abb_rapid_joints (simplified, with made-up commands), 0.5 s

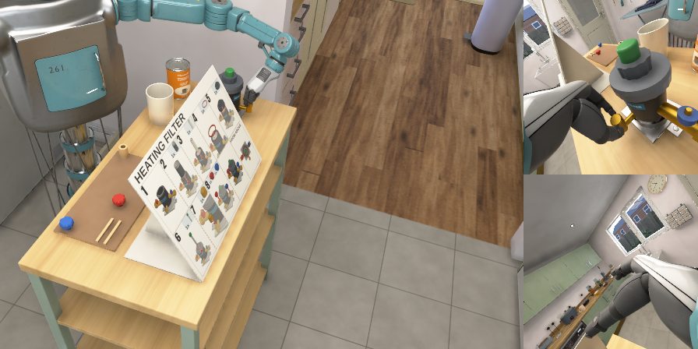R joints 47 71 19 118 -104 67 -81, 417 -379 525, 66 75 -6, 75 -65 14, 96, tips 15 -12 123, 21 106 124, 4 106 125. L joints 82 63 -78 50 123 -94 -75, 444 473 78, -21 -8 -97, -39 92 1, 14, tips 15 -25 124, 16 -63 126, 7 -44 66. Torso joints 455. Base. Camera 1568 -367 1126, -55 45 -70, 57 82 8
T_ROB_R: MoveAbsJ [47.2,70.6,19.3,117.5,-104.2,67.0,-81.5], v10, fine, tool0;
T_ROB_R: g_MoveTo 96.0;
T_ROB_R: Set_thumb [15.0,-12.0,123.1];
T_ROB_R: Set_index [21.2,105.6,124.2];
T_ROB_R: Set_middle [4.0,106.3,125.3];
T_ROB_L: MoveAbsJ [81.7,63.3,-78.0,50.0,122.8,-94.0,-75.2], v10, fine, tool0;
T_ROB_L: g_MoveTo 13.7;
T_ROB_L: Set_thumb [14.7,-24.7,124.1];
T_ROB_L: Set_index [16.1,-62.8,125.6];
T_ROB_L: Set_middle [6.6,-44.0,66.5];
Set_torso [454.5];
Set_base [0.0,0.0,0.0];

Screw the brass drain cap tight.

T_ROB_R: MoveAbsJ [47.3,70.7,19.2,117.6,-104.2,67.0,-81.4], v10, fine, tool0;
T_ROB_L: MoveAbsJ [74.5,87.9,-77.4,91.3,108.9,-50.4,-11.6], v400, fine, tool0;
T_ROB_L: g_MoveTo 13.9;
T_ROB_L: Set_thumb [15.7,-26.3,124.5];
T_ROB_L: Set_index [15.5,-65.4,124.8];
T_ROB_L: Set_middle [6.6,-43.5,73.6];
